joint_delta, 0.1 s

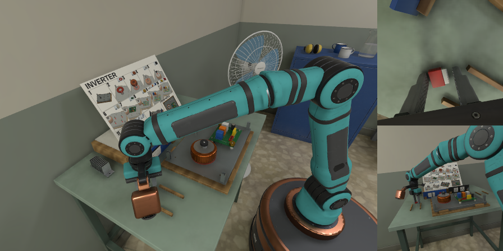R joints -58 20 88 0 72 -97, 479 665 834, 0 0 -100, -43 -90 0, 39. Base. Camera 77 818 1385, 62 -53 -58, -66 -75 -1

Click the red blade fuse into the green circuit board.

R500500500500501500474 B500500500
